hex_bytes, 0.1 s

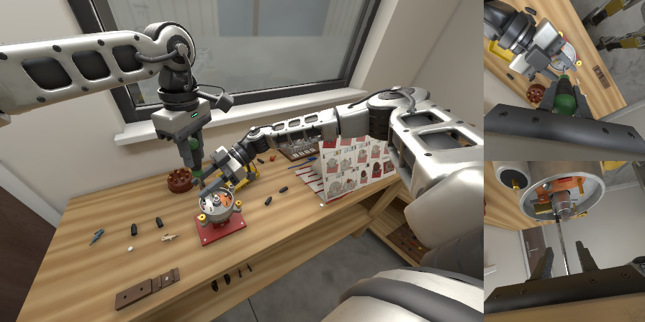R -113 325 301, -77 43 -47, 52 0 -85, 44. L -111 225 302, 0 100 0, -41 0 -91, 29. Base. Head -27 38. Camera 506, 0 61 79, 100 0 0

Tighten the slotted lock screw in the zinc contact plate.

8008008008008008009A98028017C08017FD7F2FFF800800800800800
